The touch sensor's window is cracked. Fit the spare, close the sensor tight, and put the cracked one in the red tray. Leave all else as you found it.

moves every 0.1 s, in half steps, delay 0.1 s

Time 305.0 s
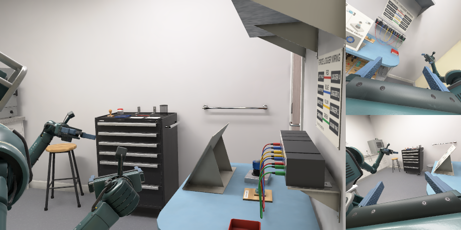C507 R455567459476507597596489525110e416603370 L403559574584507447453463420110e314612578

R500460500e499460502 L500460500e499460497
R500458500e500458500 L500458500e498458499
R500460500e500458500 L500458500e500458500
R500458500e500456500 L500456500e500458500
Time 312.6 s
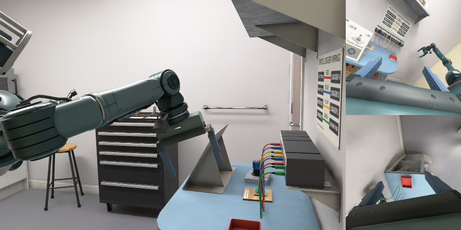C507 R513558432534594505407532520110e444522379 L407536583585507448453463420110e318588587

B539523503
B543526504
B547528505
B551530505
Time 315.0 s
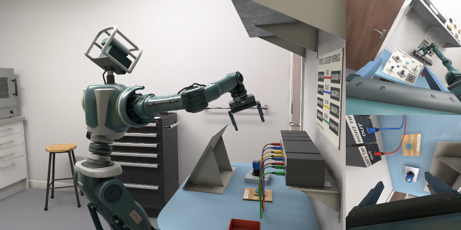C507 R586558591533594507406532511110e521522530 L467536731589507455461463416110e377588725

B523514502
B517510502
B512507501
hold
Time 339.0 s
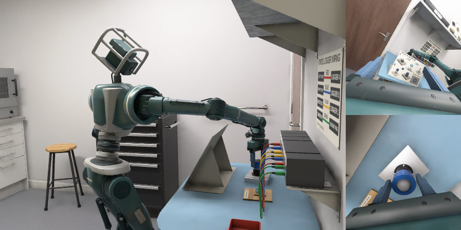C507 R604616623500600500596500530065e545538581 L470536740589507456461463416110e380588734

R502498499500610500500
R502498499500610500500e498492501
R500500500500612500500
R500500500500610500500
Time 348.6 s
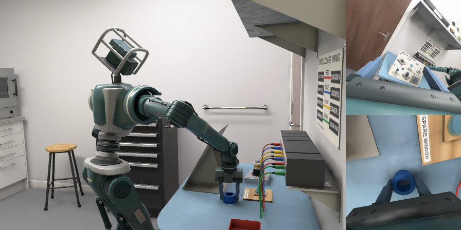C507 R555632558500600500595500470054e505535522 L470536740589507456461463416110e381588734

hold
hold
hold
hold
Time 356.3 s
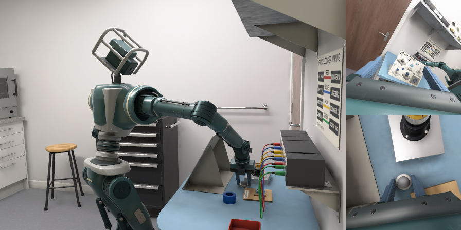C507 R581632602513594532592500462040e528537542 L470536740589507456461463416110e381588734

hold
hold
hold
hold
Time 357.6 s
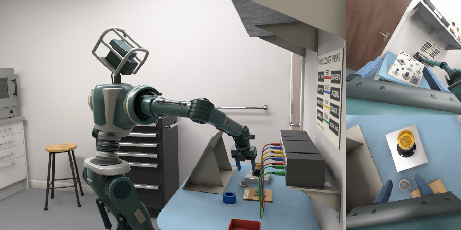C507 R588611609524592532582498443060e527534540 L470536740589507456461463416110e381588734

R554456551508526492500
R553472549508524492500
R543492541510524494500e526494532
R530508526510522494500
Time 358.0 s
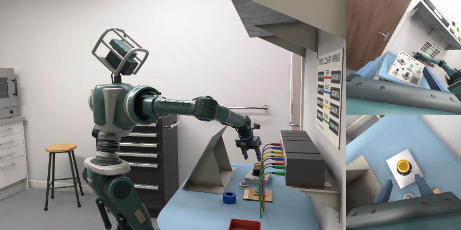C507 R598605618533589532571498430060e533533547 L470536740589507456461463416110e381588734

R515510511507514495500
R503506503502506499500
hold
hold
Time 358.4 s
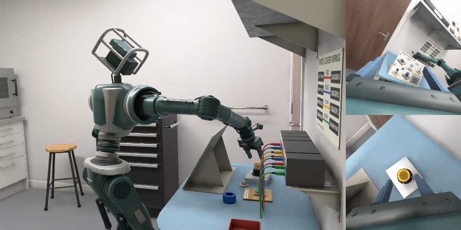C507 R601606620538587532565500424060e534533549 L470536740589507456461463416110e380588734

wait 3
R506512504
R510524509
R513530510
R512530512
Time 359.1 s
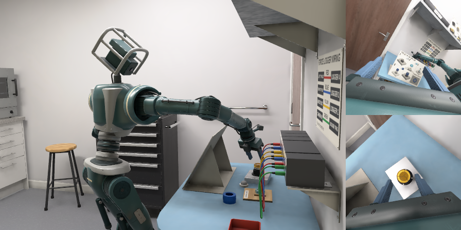C507 R602610622538587532565500424060e535535552 L470536740589507456461463416110e380588734

R511528511
R510524509
hold
R503504501
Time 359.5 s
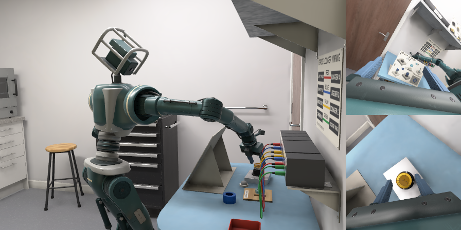C507 R604615623538587532565500424060e537536555 L470536740589507456461463416110e380588734

R500500500
R500500500500500500495
hold
R500500500500500500495
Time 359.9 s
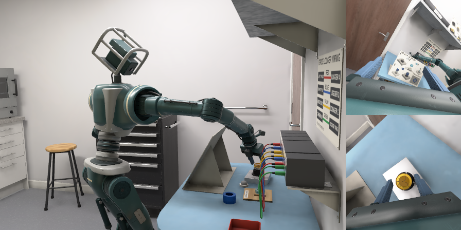C507 R604615623538587532565500424055e537536555 L470536740589507456461463416110e380588734

R500500500500500500495
R500500500500500500495
R500500500500500500495
R500500500500500500495
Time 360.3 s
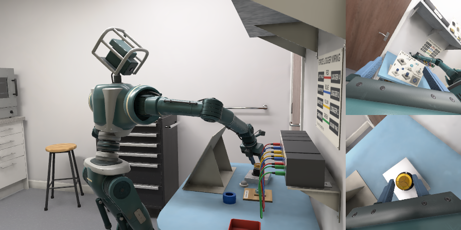C507 R604615623538587532565500424045e537536555 L470536740589507456461463416110e380588734

R500500500500500500495
R500500500500500500495
hold
hold
R500500500500500500495
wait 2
R497484493499512503500
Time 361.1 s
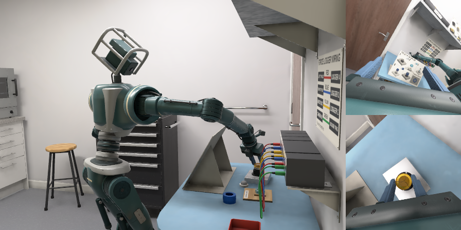C507 R604615623538587532564500423041e537536555 L470536740589507456461463416110e380588734

R494468481499524507500
R483456453498528510500
R471454430497528508500
R462462408497530508500
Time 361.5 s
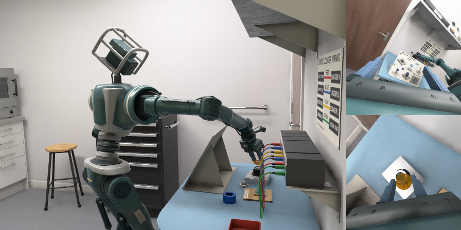C507 R601607615539589524550502413041e533534548 L470536740589507456461463416110e381588734

R457474397499530507500
R457484392499530507500
R457488392498530505500
R456492395498530505500
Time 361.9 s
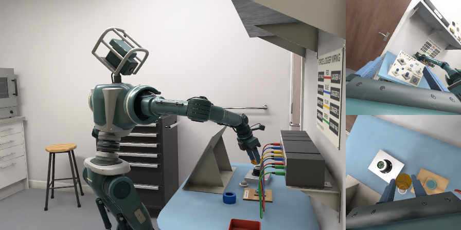C507 R591602590539591513527502404041e520534533 L470536740589507456461463416110e381588734

R455494393498530505500e426510446
R455496391497530503500e424514452
R455498393497528503500e424516458
R456500395497528503500
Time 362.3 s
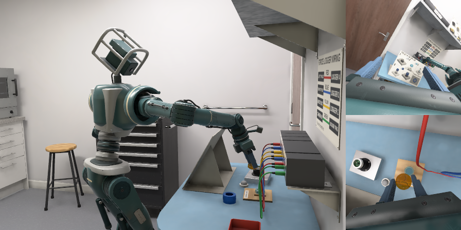C507 R582601567538592503505501400041e503536522 L470536740589507456461463416110e381588734

R455502391496530502500
R455502391496530500500
R455504393498530501500e424506478
R457506392497530499500e426510483
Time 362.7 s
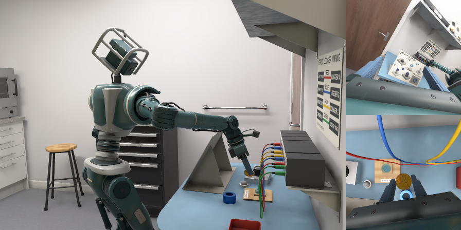C507 R572602544538592493483499401041e487537516 L470536740589507456461463416110e381588734

R456508390497532499500e430510488
R455510393497530497500
R455512393497530497500
R455516393497530497500e440502497
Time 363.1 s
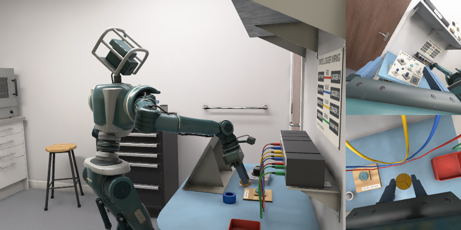C507 R564604524537591484464498407041e473538514 L470536740589507456461463416110e381588734

R456518395497530497500e448508500
R456524395496530495500e453512502
R458530398498530494500
R462542408497530493500
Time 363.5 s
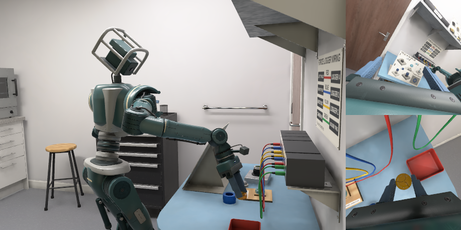C507 R554610500535590473442498418041e463540514 L470536740589507456461463416110e381588734

R467548421495528493500
R476546443495528493500e489526505
R486534467497526493500e493528505
R494518485498518494500
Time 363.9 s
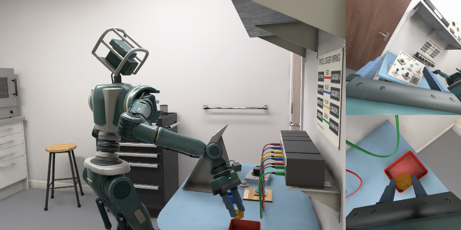C507 R550618489534587465429500430041e461545515 L470536740589507456461463416110e381588734

hold
R500500500
hold
hold
R509502490
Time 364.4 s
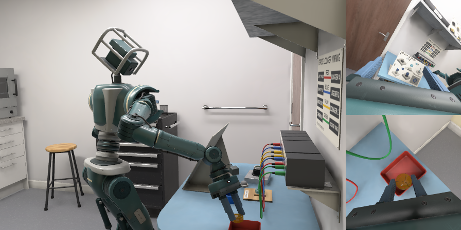C507 R550619488533587463427500432041e461546515 L470536740589507456461463416110e381588734

R518508482
R522518480
R518528482
R513534484
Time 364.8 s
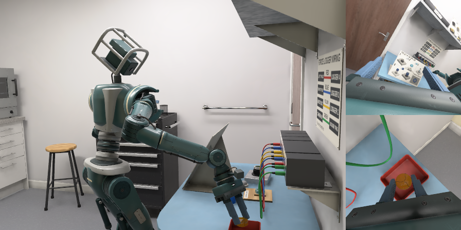C507 R554623484533587464427500432041e466547515 L470536740589507456461463416110e381588734

R511534489
R506528493
R504522498
R500520500
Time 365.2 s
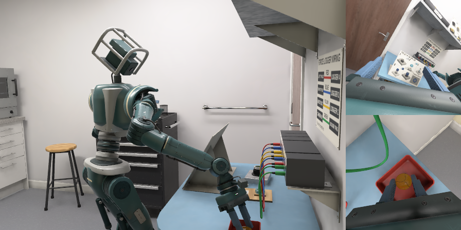C507 R555629483534587464427500432041e469549515 L470536740589507456461463416110e381588734

R500516500
R500510500
R498506501500500500515
hold
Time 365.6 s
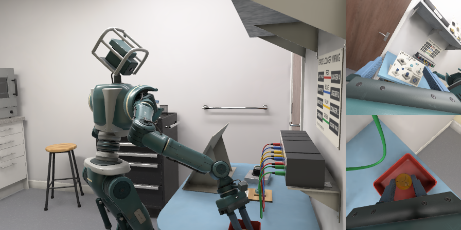C507 R555630483534587463427500432041e470550516 L470536740589507456461463416110e381588734

hold
hold
hold
hold
hold
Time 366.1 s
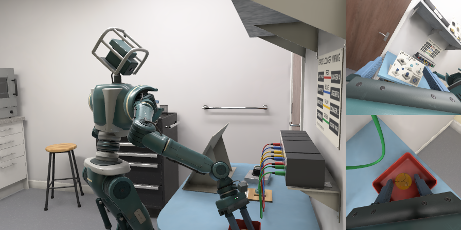C507 R555631483534587463427500432056e470550516 L470536740589507456461463416110e381588734

R494484507e485500500
R488466514500498500504
R483448522502488499500
R483436531503478501500
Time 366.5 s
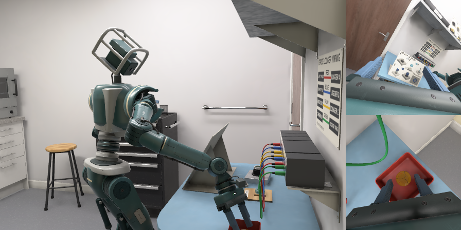C507 R552623487536587466431500428060e465548515 L470536740589507456461463416110e381588734

R486428549502472499500
R490426569502470499500e456448499
R496438590504470498500e471446499
R504456604504472498500
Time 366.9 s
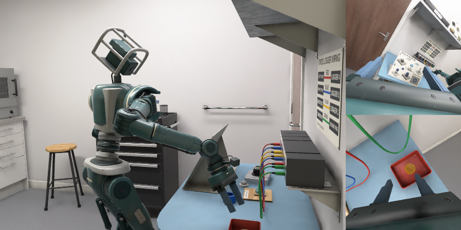C507 R551609503543587476448502415060e456537515 L470536740589507456461463416110e381588734

R514476611501472497500
R521486613501472497500
R530494613500470496500
R538498612500470496500e537516495
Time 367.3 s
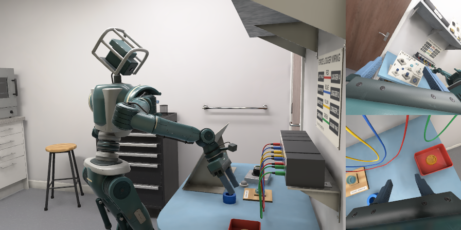C507 R554606523548586484464503407060e459535514 L470536740589507456461463416110e381588734

R544500612502470495500
R550502605501472493500
R558506602500472494500
R563510599500472494500
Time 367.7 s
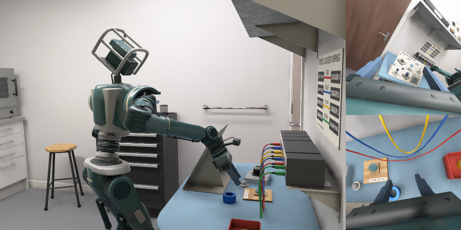C507 R565606546554584495485504401060e472538514 L470536740589507456461463416110e381588734

R568520591499472492500
R571530583498472490500e595510519
R570544568498472490500e593510526
R563552552498472490500
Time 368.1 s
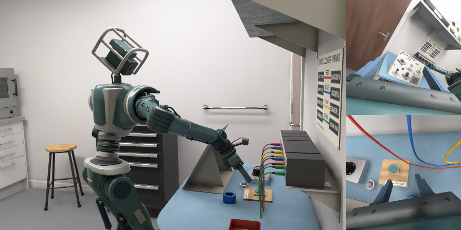C507 R581614565560580507508502400060e492540518 L470536740589507456461463416110e380588734

R545550531496472491500
R528538516498474490500
R511520506499484492500
R503506501
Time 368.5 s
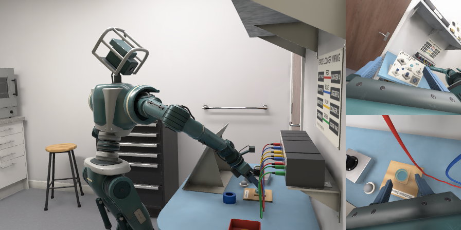C507 R586620569563576515523500403060e501539521 L470536740589507456461463416110e380588734

hold
hold
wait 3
R509510505e524488510
R517518510e541486520
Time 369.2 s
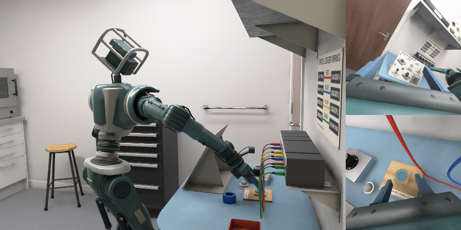C507 R586621568563576514522500403060e503538522 L470536740589507456461463416110e381588734

R521526515e547488524
R522524510e542492524
R520524507e538494523
R518520506
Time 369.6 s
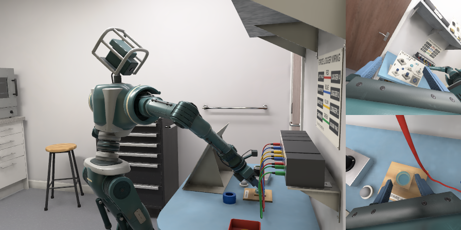C507 R591626571563576515522500403060e512536527 L470536740589507456461463416110e381588734

R510514502
hold
hold
R500500500500500500495
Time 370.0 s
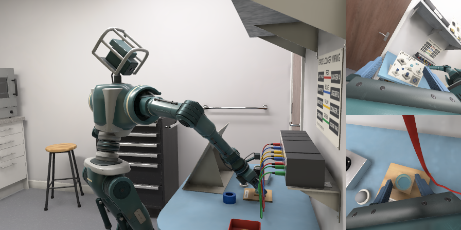C507 R593628571563576514522500403060e514536528 L470536740589507456461463416110e381588734

R501500502
R501500502500500500495
R500498500500500500495
R500500500500500500495
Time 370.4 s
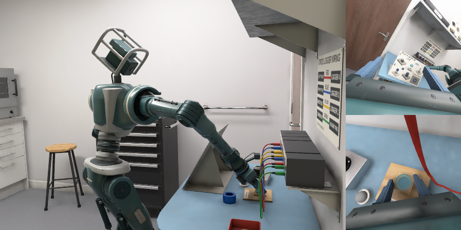C507 R593628571563576514522500403050e514536528 L470536740589507456461463416110e381588734

R500500500500500500495
R500500500500500500495
R500500500500500500495
R500500500500500500495
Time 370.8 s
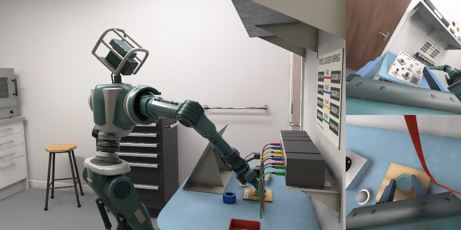C507 R593628571563576514522500403042e514536528 L470536740589507456461463416110e381588734

hold
R500500500500500500495
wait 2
R499486503499490503500
R499470507499480503500
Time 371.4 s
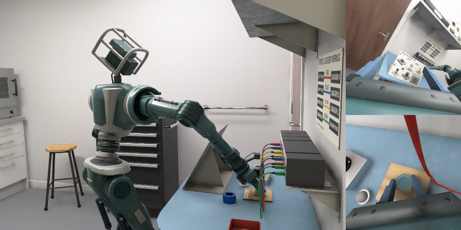C507 R593626572561577517527500404041e513536528 L470536740589507456461463416110e381588734

R503454527499474503500
R507448549499474503500
R511454569499474503500
R513466579500474500500
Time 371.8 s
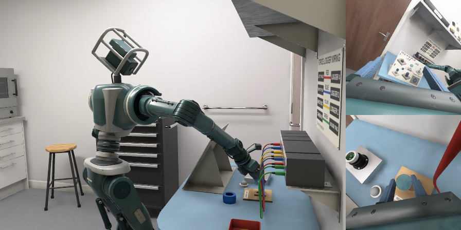C507 R594617581557578526542500409041e512535527 L470536740589507456461463416110e381588734

R514476585500474500500
R515480589500476500500
R515484589500476500500
R516486586502474499500
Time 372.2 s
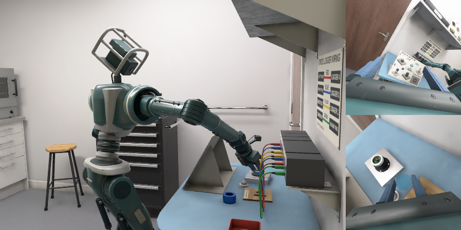C507 R597613599551578536558500419041e520535533 L470536740589507456461463416110e381588734

R515490583502474499500
R513492579501476497500
R509494563503476497500
R505496543503476497500
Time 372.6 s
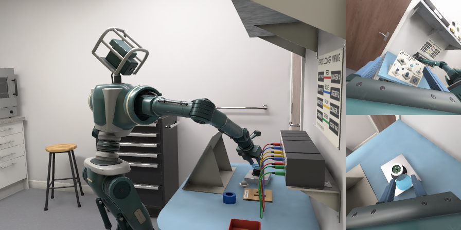C507 R599611615544577546572500431041e528535542 L470536740589507456461463416110e381588734

R502498521
R501500508500494500500
hold
R500500500500500500500
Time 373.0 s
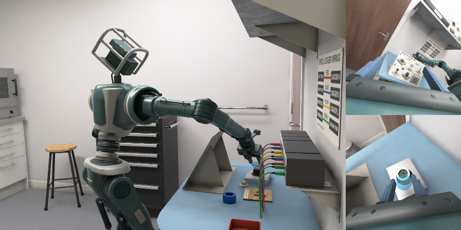C507 R600611618541577549577500436041e530536543 L470536740589507456461463416110e381588734

hold
hold
hold
R505500507
R512502514
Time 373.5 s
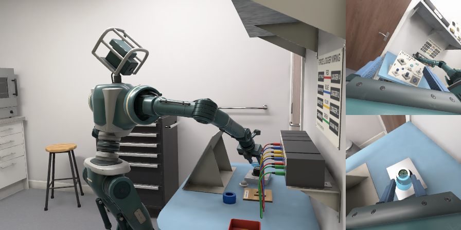C507 R600611618541576549577500436041e530536543 L470536740589507456461463416110e381588734

R517504519
R517504521
R515502520
R513502516
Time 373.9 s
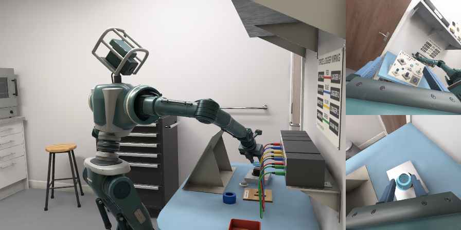C507 R603612622541576549577500436041e533536548 L470536740589507456461463416110e381588734

R508502508
hold
R500502500
R500506500
